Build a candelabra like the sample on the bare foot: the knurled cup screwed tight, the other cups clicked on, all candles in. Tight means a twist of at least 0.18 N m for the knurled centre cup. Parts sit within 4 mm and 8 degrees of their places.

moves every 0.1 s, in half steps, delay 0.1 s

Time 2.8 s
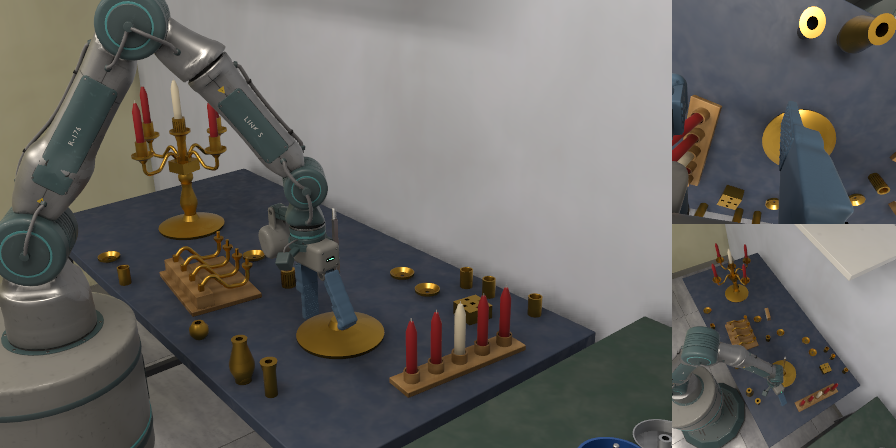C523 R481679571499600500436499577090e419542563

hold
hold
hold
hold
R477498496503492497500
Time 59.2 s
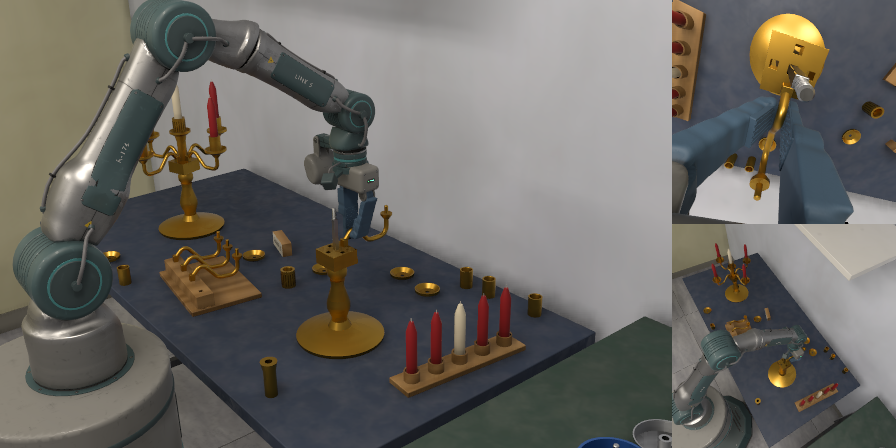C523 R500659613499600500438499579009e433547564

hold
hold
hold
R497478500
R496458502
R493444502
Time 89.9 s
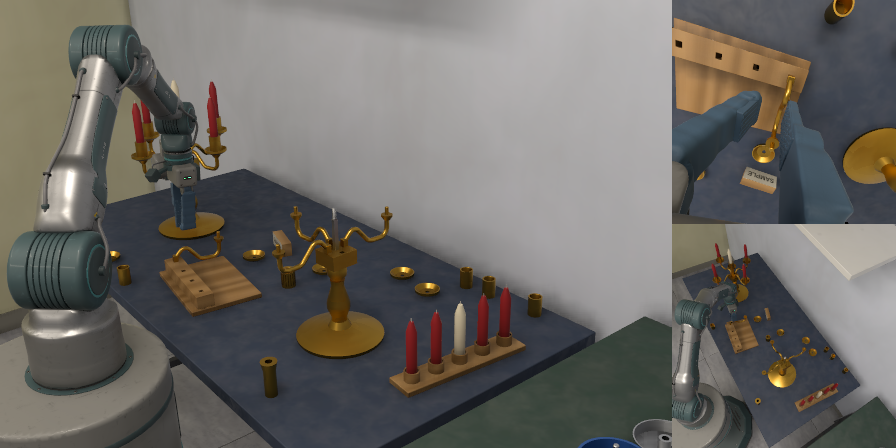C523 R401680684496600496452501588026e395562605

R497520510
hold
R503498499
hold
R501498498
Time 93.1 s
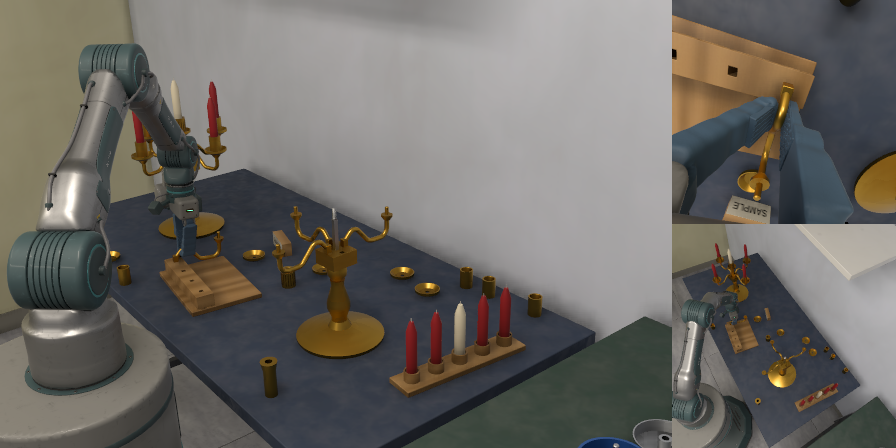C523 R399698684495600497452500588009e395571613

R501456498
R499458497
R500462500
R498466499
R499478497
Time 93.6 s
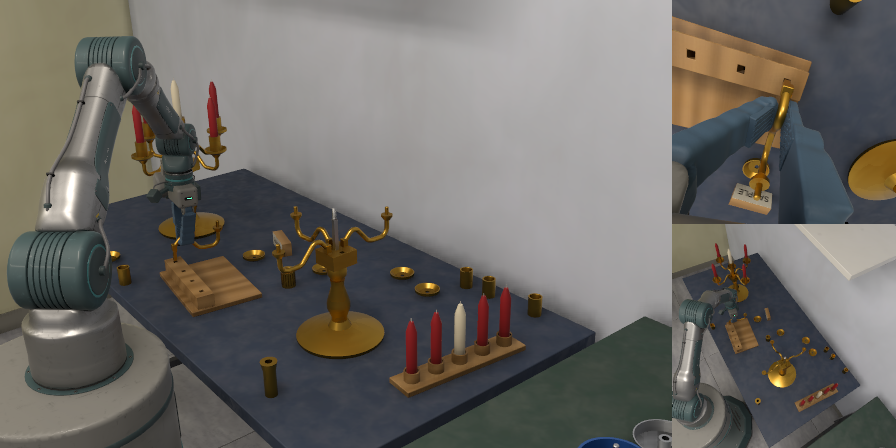C523 R400690684495600497452500588009e395567609

R499488497
hold
hold
R499472493
R496446486
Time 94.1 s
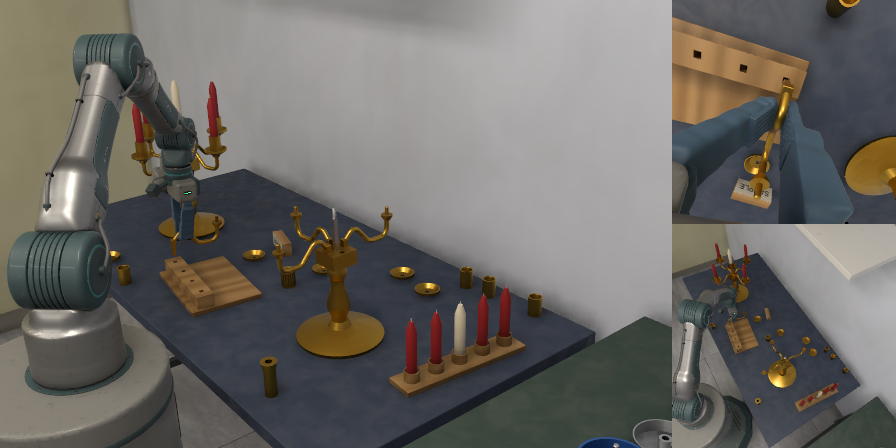C523 R399687684495600497452500588009e395566608

R492418468500504500500
R487408449500510500500
R482406427500516500500
R481412410499520497500
R484420397498524499500
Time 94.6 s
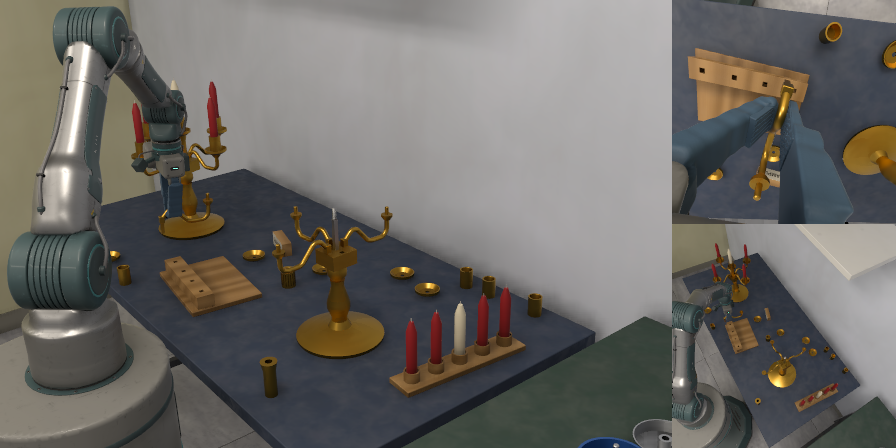C523 R397669674495600498458500591009e393553595

R488428391498524499500
R491436386498526499500
R496442383498526499500
R504446379498526499500
R513450378498526500500
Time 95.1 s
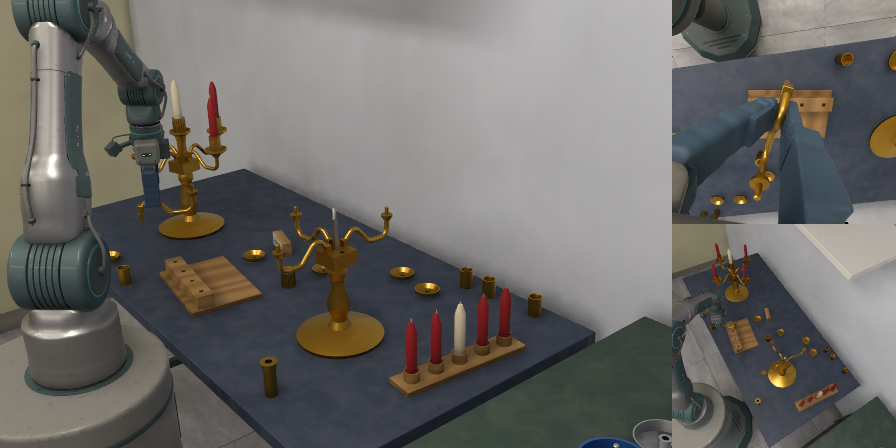C523 R394650644496600500481500598009e390536567

R523452378498528498500
R531456381498530498500
R543458383496530498500
R552462387496530498500
R567464394498530498500
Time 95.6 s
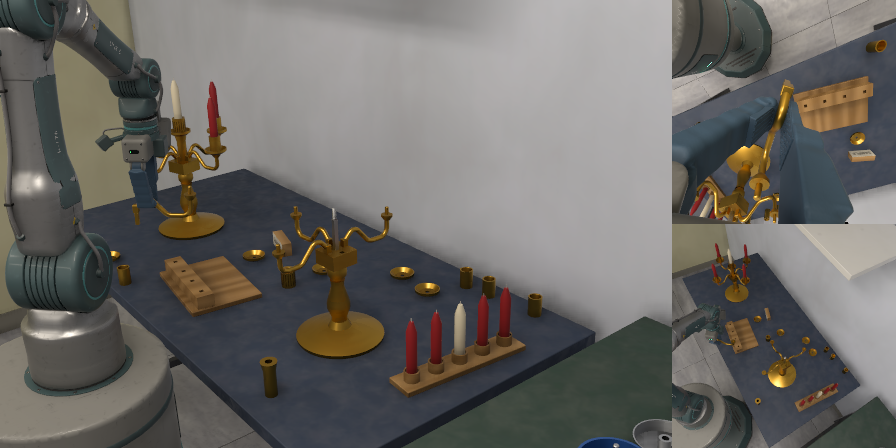C523 R402639615496600500506500600009e387529536

R578466401498530498500
R591466411495530497500
R601470423495530497500
R610472437497530497500
R616476450497530497500
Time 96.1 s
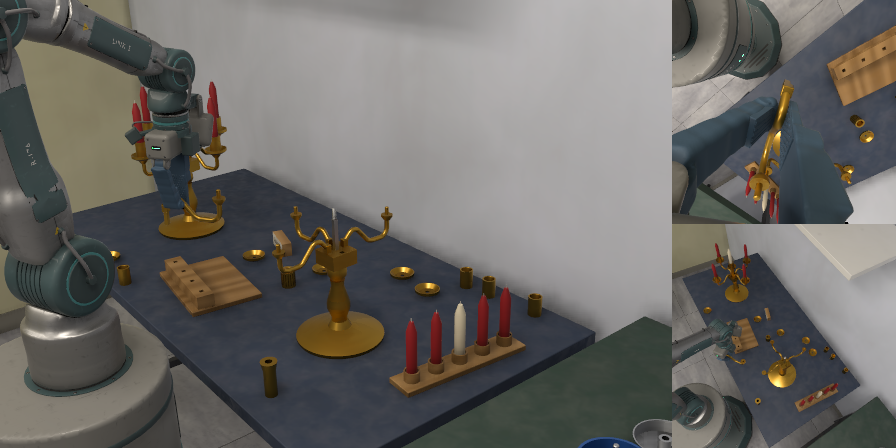C523 R424632593496600501532500595009e379530518

R622480462496530495500
R628484474496528495500
R630488487496528497500
R631492496498528497500
R631498506498528497500
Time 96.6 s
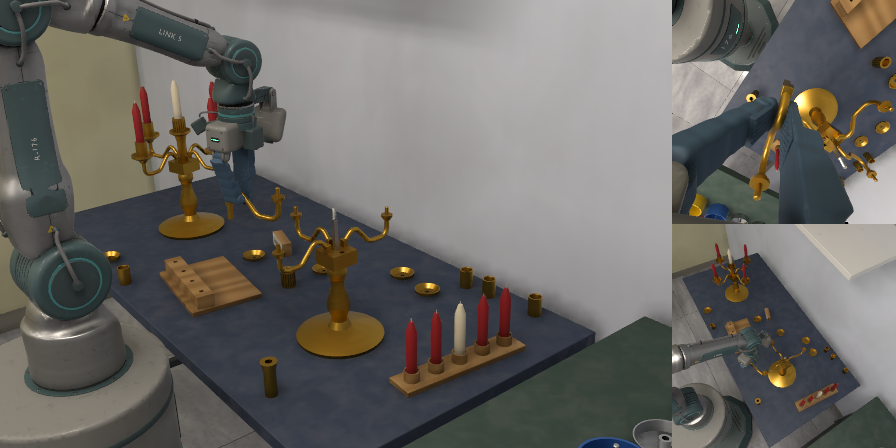C523 R455628586496600500555502583009e385529529

R628504513498526497500
R627514524498524497500
R622524530499524496500
R612538533499522496500
R595550533500520497500
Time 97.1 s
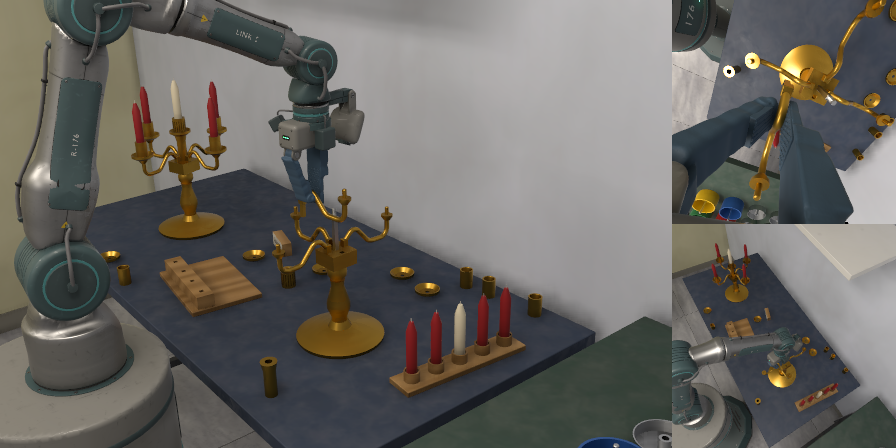C523 R483631590497600499571503570009e409533544

R570560527500514497500
R545562518501510496500
R522554511
R509542505
R503524502
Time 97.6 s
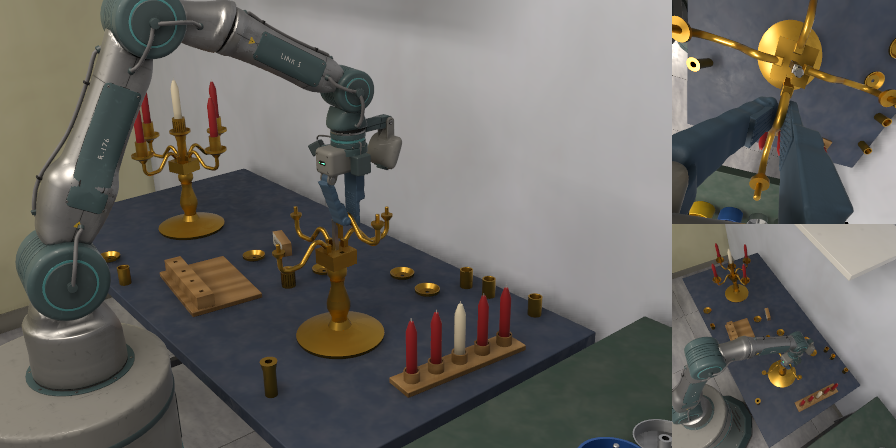C523 R500646596499600499579502562009e425540553

hold
hold
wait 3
R498498503
hold
hold
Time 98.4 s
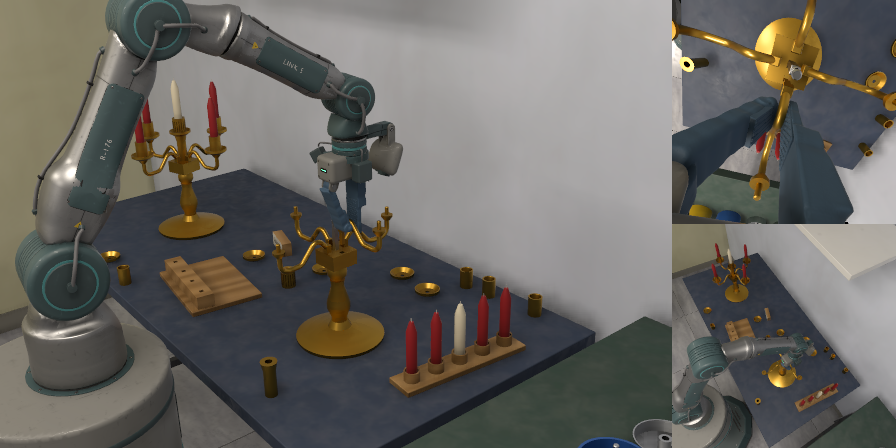C523 R500648597499600500579501562009e427541554

hold
R498506499
R496514499497502500500
R496516499
R497512500
hold
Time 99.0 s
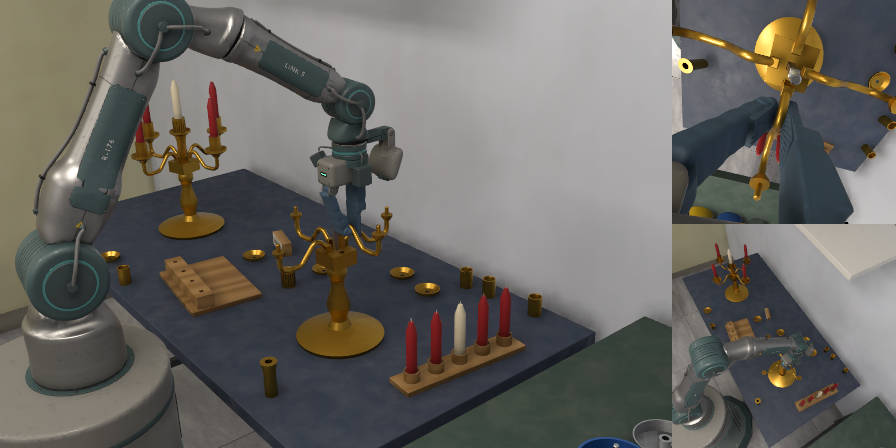C523 R500651597498600498579502561009e428542555

hold
hold
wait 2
R498500499
R497504500
R497508500
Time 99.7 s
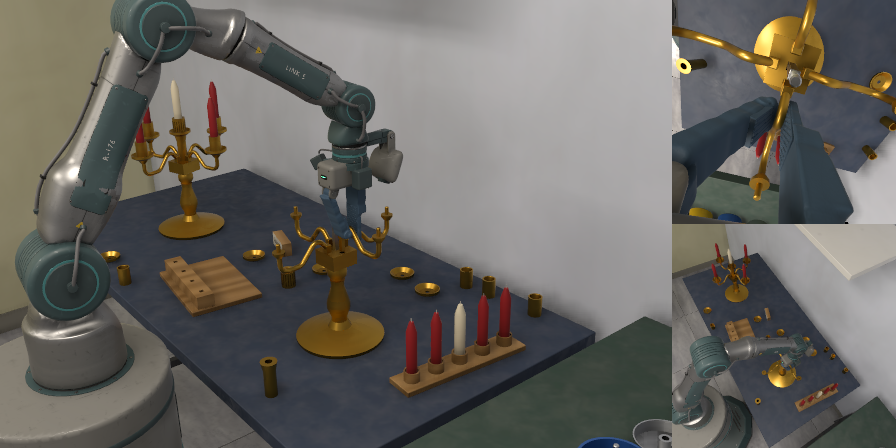C523 R500652597499600498579502561009e429542555

R497508500
R497510498
R498510499
R498510499
R498508499
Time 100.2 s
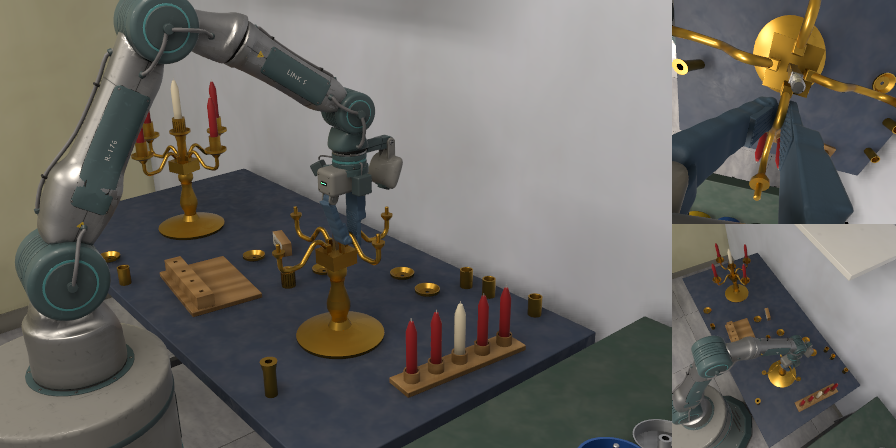C523 R500655597499600498579502561009e430542556

R498508499
R497508500
R497510500
R497510500
R498508499
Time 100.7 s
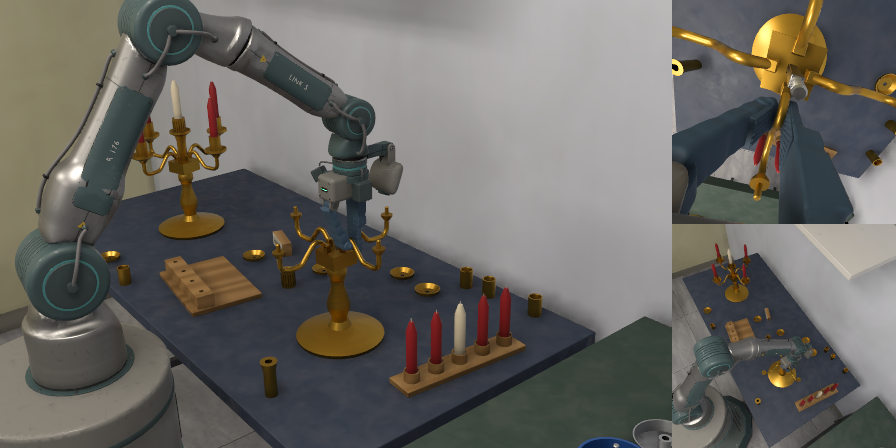C523 R500658597499600498579502561009e431543557

hold
R497496500
hold
hold
hold
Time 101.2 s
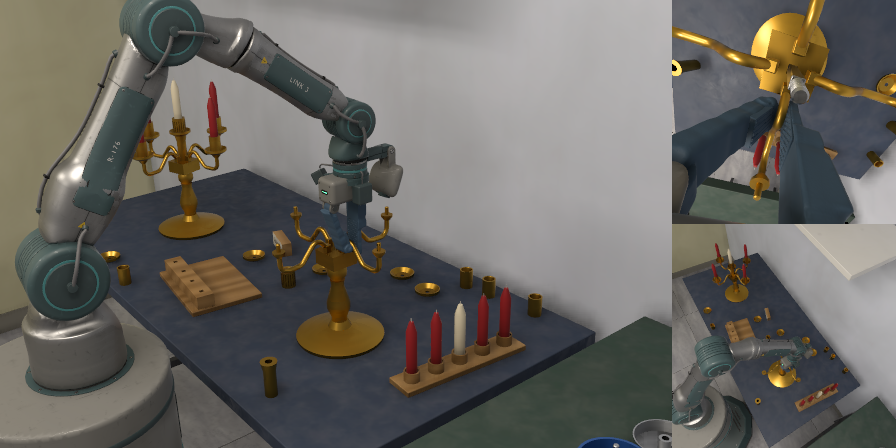C523 R500659597499600498579502561009e431544557

hold
hold
R498498499500500500512
hold
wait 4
R499480502
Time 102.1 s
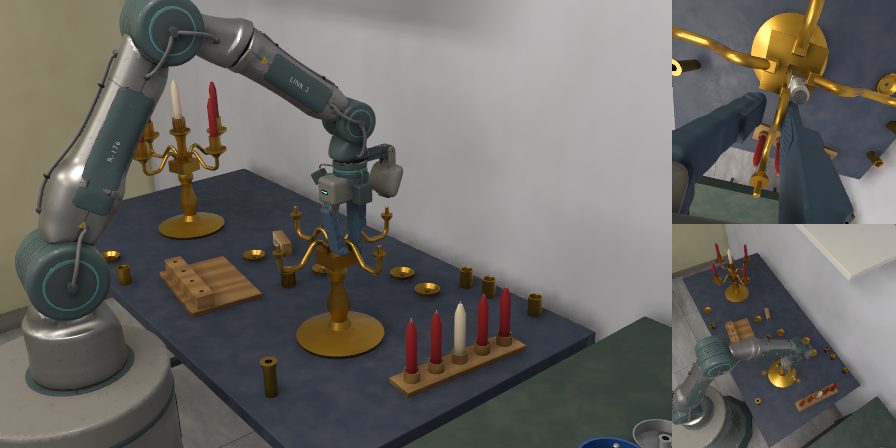C523 R500659597498600498579502561021e431544557

R500462503501500498500
R500448500
R493450492
R474462472499502502500
R454480449499504502500
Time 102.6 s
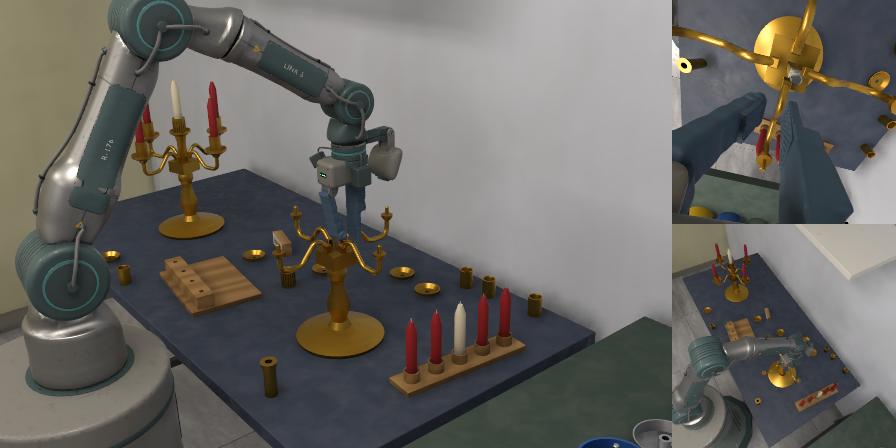C523 R500651597499600499579501561021e428541555

R435504427499508502500
R425526417499510502527
R421546415498512503500
R426556418497514505500
R429568423497514505500
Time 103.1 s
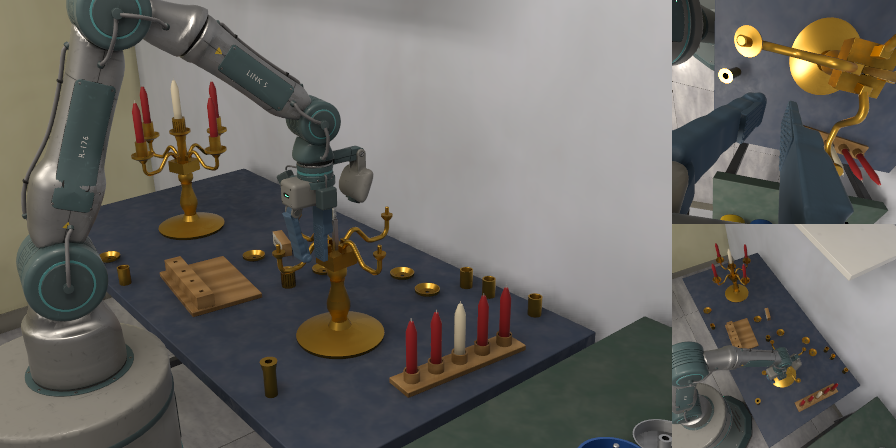C523 R483655577497600498584503555026e416535545

R434576429498512503500
R441580439498512503500
R451580449498510503500
R464574462498508504500
R474566473497506501500
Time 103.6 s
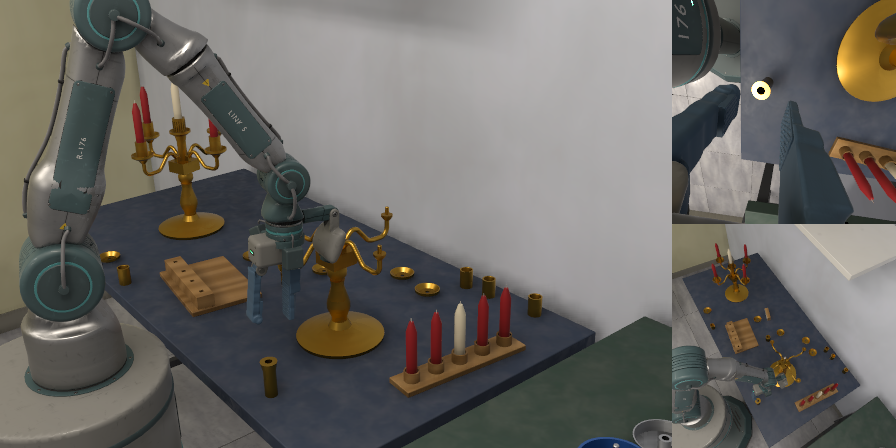C523 R468675561494600497589507545048e417535542

R482552482497504501500
R487540489
R494520495500502500500
R496506498
hold
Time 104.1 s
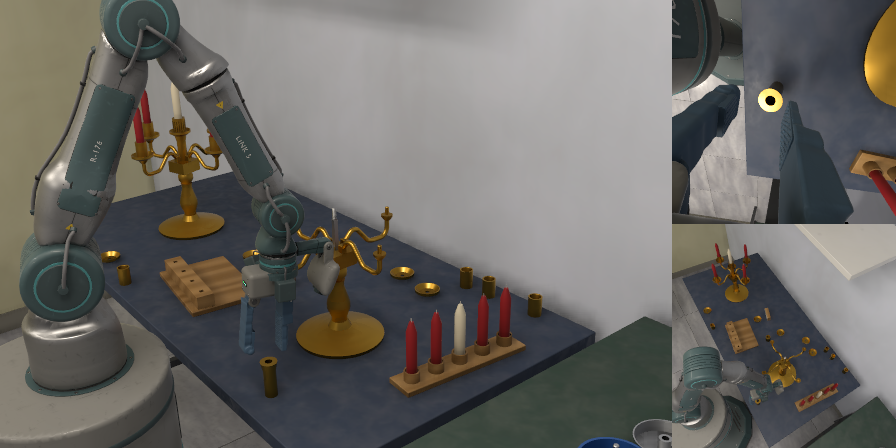C523 R465686558493600497590508542048e426539545

hold
hold
R498518499
R496538498
R493554497
R491552496
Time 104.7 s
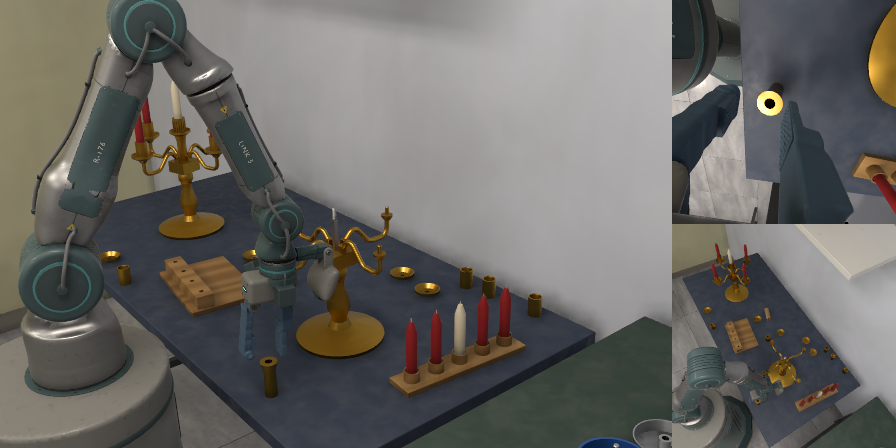C523 R465690558493600496590508542048e430540546

R488544497
R490530497
R493514497
hold
R496498498
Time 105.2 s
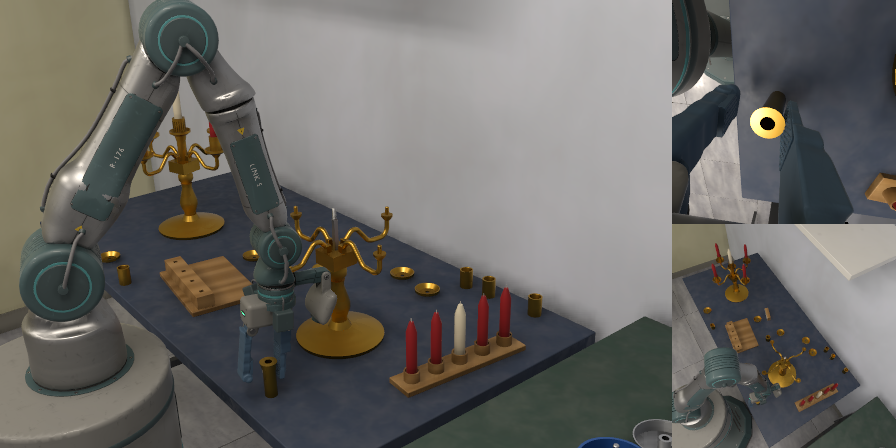C523 R463700557493600496590508542048e439546549

hold
R497498501500500500460
R499498502500500500460
R498498499500500500460
R498498499500500500464
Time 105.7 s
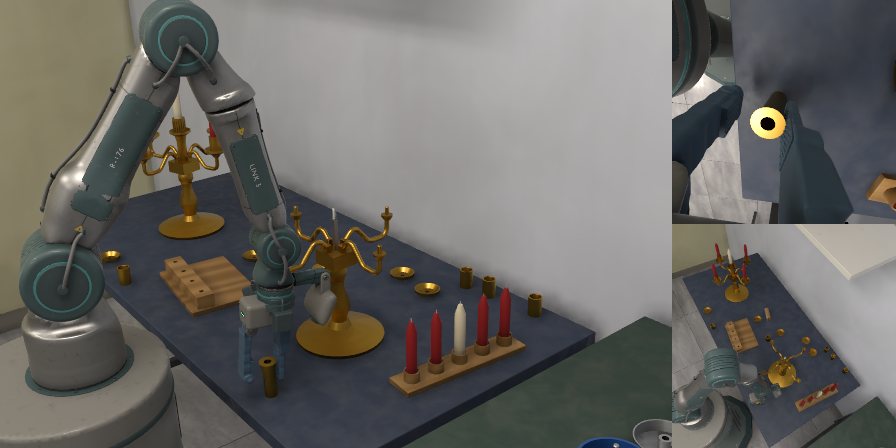C523 R463700557493600496590508542036e439546549

hold
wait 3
R497484501
R497472501
R498464499
R498468499
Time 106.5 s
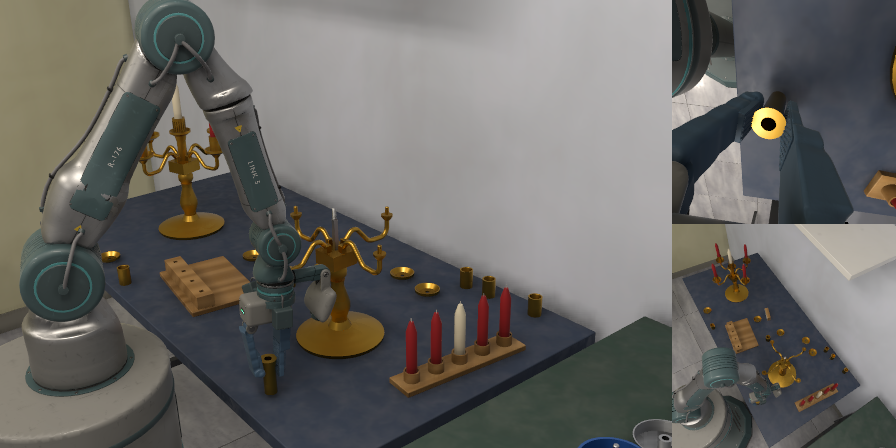C523 R463698557493600497590508542024e436544548

R498478499
hold
hold
hold
R499474502
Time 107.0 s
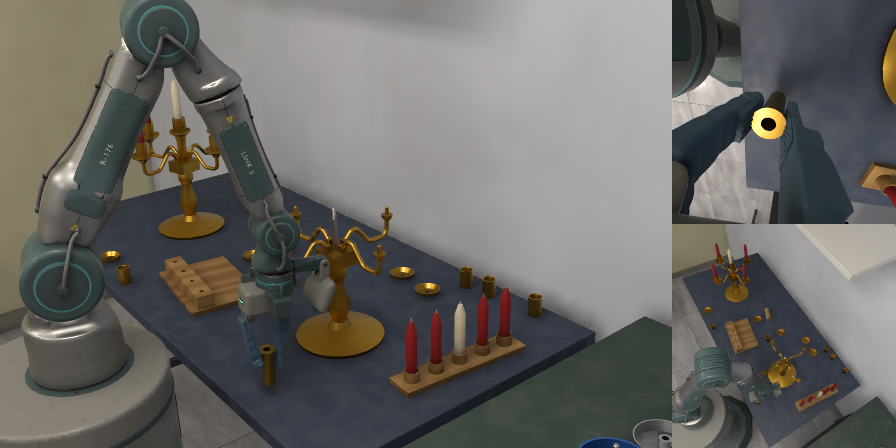C523 R463694557493600497590508542024e433542547

R500446504
R505416509
R510398516
R515386525
R520382532
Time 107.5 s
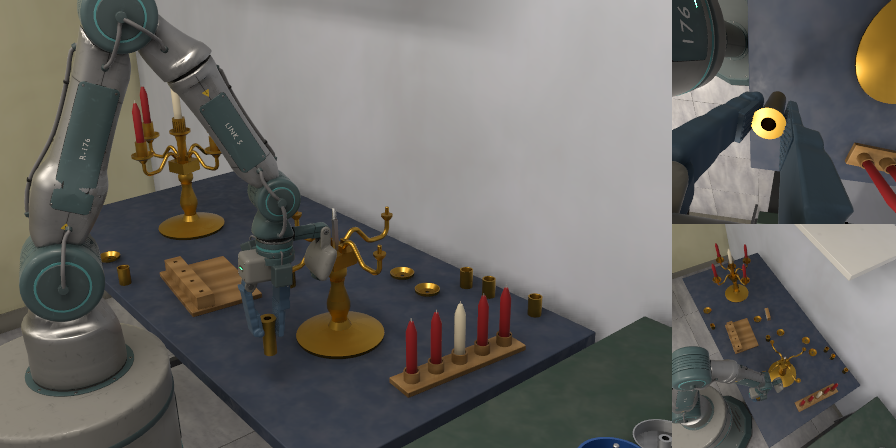C523 R464679559493600497590508542024e419536543

R524382538500500500500
R528384544
R532388553
R537392557
R542398565
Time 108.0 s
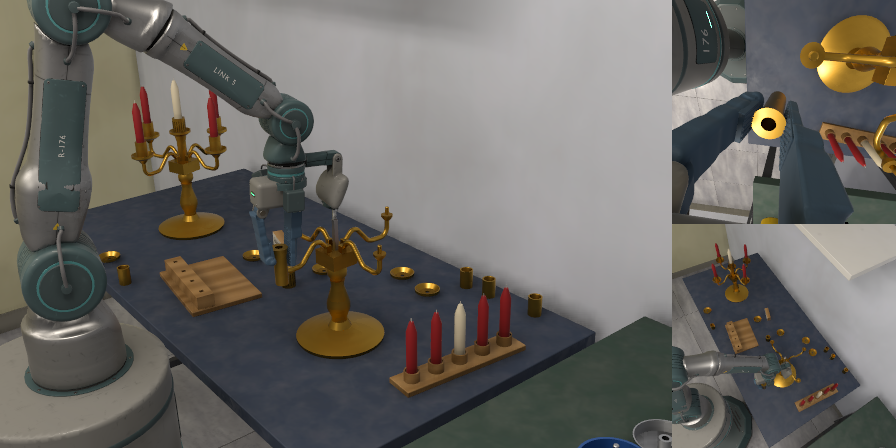C523 R472647570493600496590508543024e404531539

R544404570
R548412576
R550420581
R553432583503500499500
R552448580
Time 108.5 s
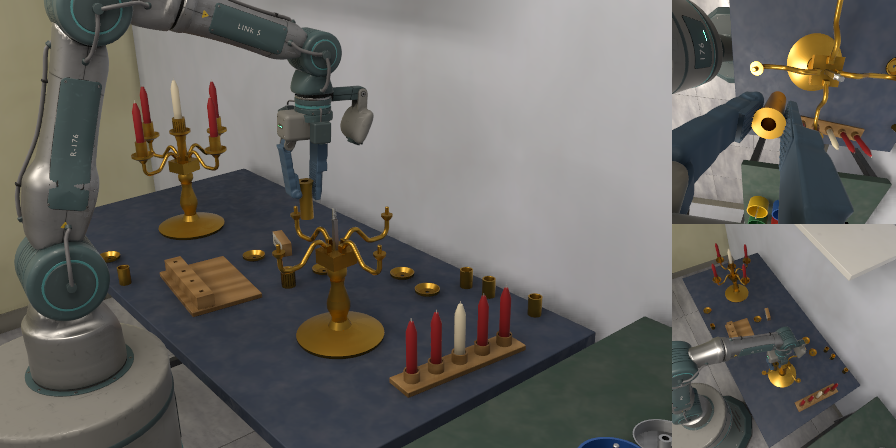C523 R484625589493600496590508543024e409533544

R544480570
R534508554
R520528532
R508532515
R501522503
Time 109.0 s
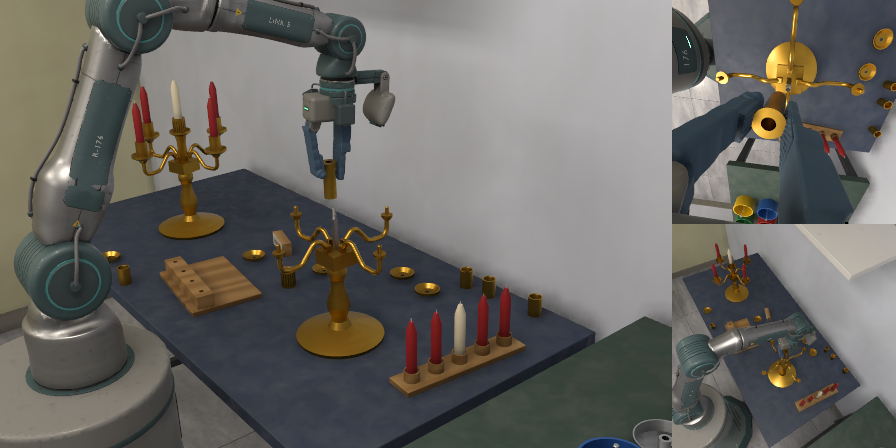C523 R494624603493600497590508543024e420538553

hold
hold
hold
R501506512
R504514520
R503526517
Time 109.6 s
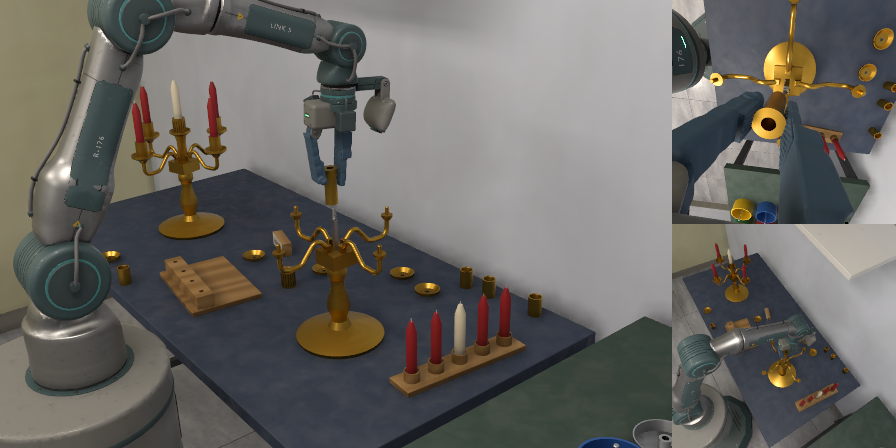C523 R494627604493600497590507543024e422539554

R499530506
R497528501
R498522499
R498512499
hold
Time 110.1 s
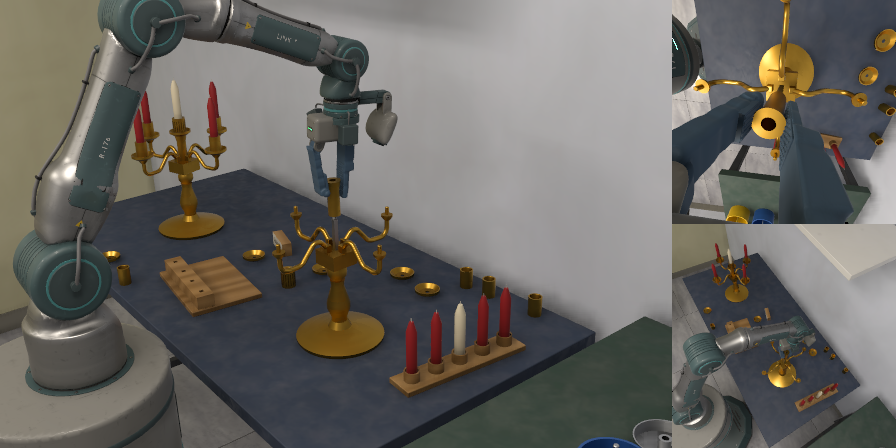C523 R495634607493600497590507543024e424540557

hold
hold
R498498499
R498502499
R498506499
